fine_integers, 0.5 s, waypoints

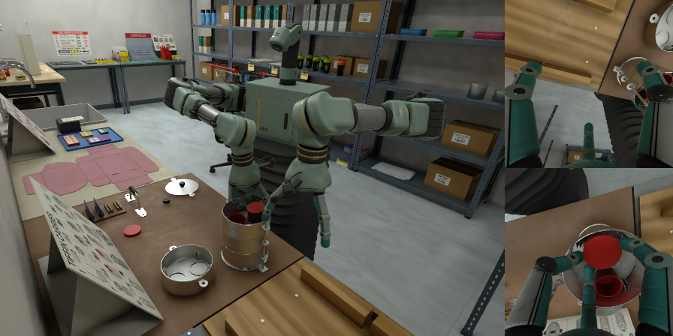R 416 119 1012, -16 5 -99, 84 53 -11, 43, tips 0 -17 147, 51 29 147, -12 7 147. L 513 337 1109, 0 0 -100, 51 -86 0, 142, tips 0 82 146, 71 -41 147, -71 -41 146. Base. Camera 1037 555 1499, -74 -51 -43, -58 81 4
41571,11866,101200,-14510,-26021,476,4317,0,-1651,14681,5053,2863,14740,-1229,706,14663,51311,33653,110940,30272,8340,20,14210,0,8215,14617,7072,-4059,14671,-7060,-4087,14641,0,0,0

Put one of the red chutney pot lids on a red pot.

41486,11873,100665,-14917,-26825,-246,2825,0,-1392,14610,4513,2507,14764,-945,632,14562,51310,33554,110950,30275,8341,22,14210,0,8217,14613,6976,-4009,14647,-6992,-4057,14652,19,20,-10
